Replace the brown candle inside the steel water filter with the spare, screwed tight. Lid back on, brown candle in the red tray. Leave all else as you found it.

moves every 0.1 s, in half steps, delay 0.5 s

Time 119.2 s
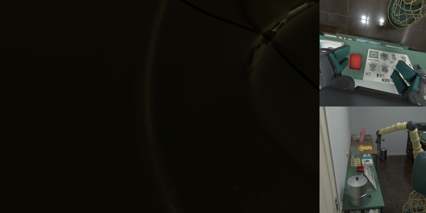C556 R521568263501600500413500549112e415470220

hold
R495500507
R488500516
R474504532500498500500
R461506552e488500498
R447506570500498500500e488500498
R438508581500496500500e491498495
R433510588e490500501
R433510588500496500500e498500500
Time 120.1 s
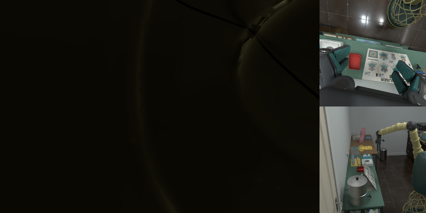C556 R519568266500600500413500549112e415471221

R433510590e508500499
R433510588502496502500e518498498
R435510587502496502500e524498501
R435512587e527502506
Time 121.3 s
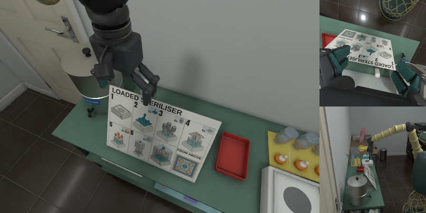C556 R477575320501600499409501542112e417473225

R431510590e517538552
R433512590500496500500e522542556
R433512590500496500500e508546561
R433512590502496502500e508550561
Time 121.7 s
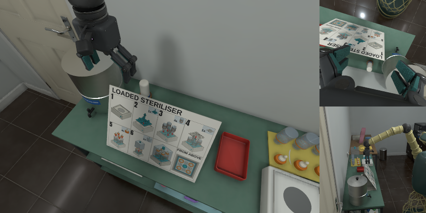C556 R463577340501600500408501539112e422477233

R433512588e506556562
R433512588502496502500e509564565
R439510583e509566563
R443510574502496500500e510566559
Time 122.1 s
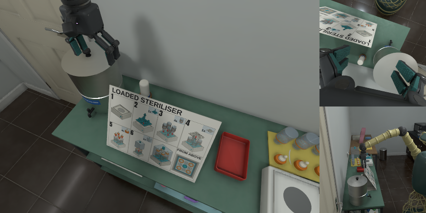C556 R448579359501600499407501537112e426486244

R457508556e506554546
R473506536e500536530
R486502518
hold
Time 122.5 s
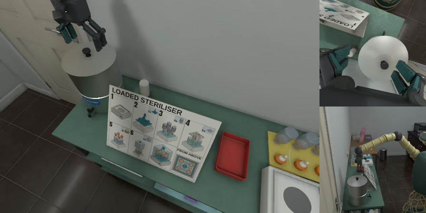C556 R433581378500600499406500535112e427498259

hold
R500500500500500500491
R500504500
R500508500500500500464
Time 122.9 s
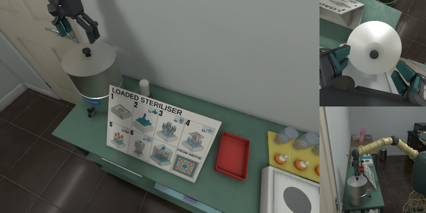C556 R425583389500600500406500534112e428510269

R500516500
R498524500500500500466
R498532502
R498538502500500500492
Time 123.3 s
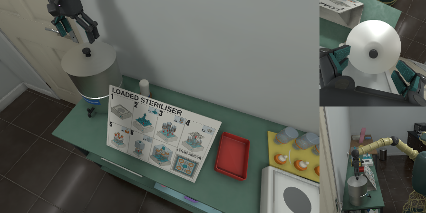C556 R425583389500600500406500534109e427511270

R498542500e515510506
R498540498e527512504
R502528500e521510503
R502518500
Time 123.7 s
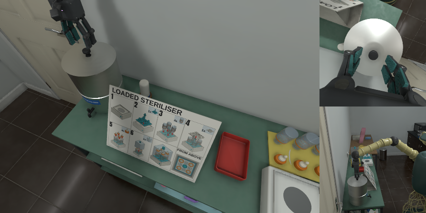C556 R425587389500600500406500534057e427512270

hold
R498502498
hold
R500500500500500500460
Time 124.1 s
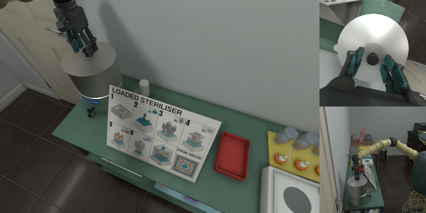C556 R425596389500600500406500534056e430514272

R500498500500500500460
R498500500500500500460
R500500500500500500460
R500500500500500500490
R500500500500500500490
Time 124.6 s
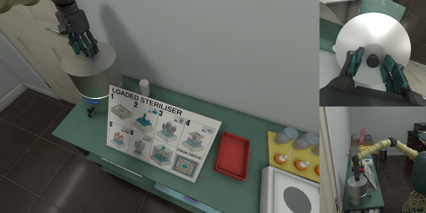C556 R425597389500600500406500534056e431515272

R500500500500500500490
hold
hold
hold
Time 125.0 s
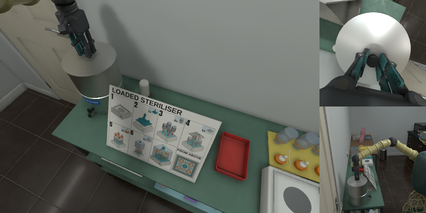C556 R425597389500600500406500534029e431515272

hold
R500486500
R500468500
R502448498
R509438495
R543454490
R580482483
R604502480
R610506479
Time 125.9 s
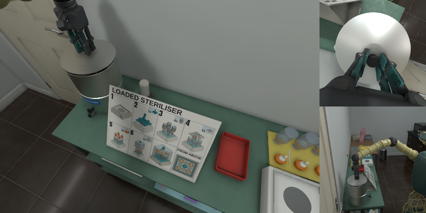C556 R425593390500600500406500534029e431514271

R608506477
R606506476e564502481
R606506476500500500500
R608506477
